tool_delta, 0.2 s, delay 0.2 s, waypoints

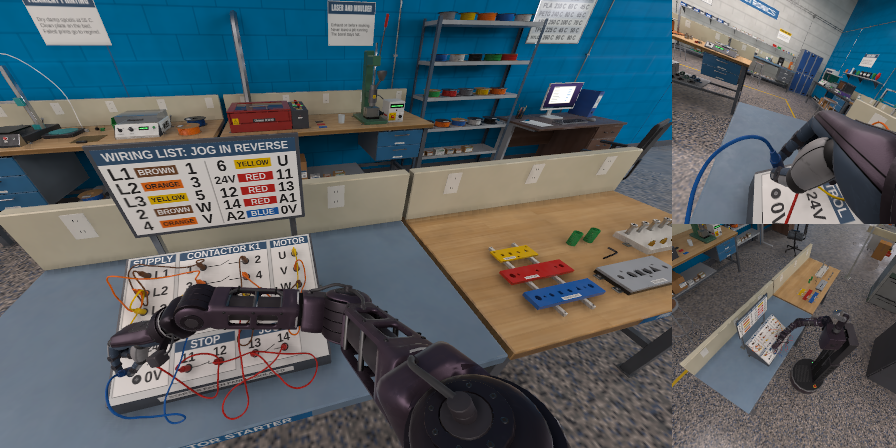R -395 493 224, -35 88 -32, -93 -31 17, 1, tips 10 30 104, 13 49 106, 6 38 52, -8 36 47, -18 35 43. Base. Head -43 35. Camera 668, 0 58 82, 100 0 0

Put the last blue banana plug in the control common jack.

R469520570498503499499t505521491i504478490m500500500r500500500l500499500 B500500500 E501500
